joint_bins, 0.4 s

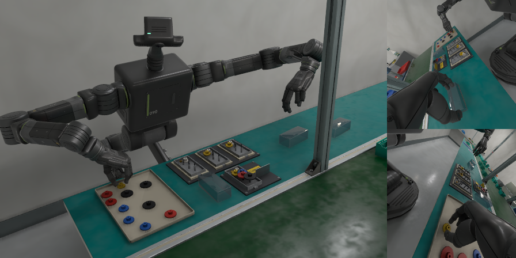R joints 100 85 -75 115 121 -73 -54, 424 -313 25, 0 0 -100, 16 99 0, 9, tips 15 29 124, 15 64 126, 7 43 74, -10 40 66, -22 39 59. L joints 127 73 -90 85 128 -91 -62, 502 380 121, 0 0 -100, -17 99 0, 59, tips 15 -10 125, 24 -84 125, 6 -84 125, -10 -40 66, -21 -39 60. Torso joints 90. Base. Camera 1400 -604 661, -78 46 -43, 54 84 -7

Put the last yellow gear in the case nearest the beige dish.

126 128 127 128 127 130 127 21 128 130 128 128 125 128 128 128 128 128 128 128 128 128 128 128 128 128 128 128 128 128 159 128 128 128 128 128 128 128 128 128 128 128 128 128 128 128 128 128 128 128
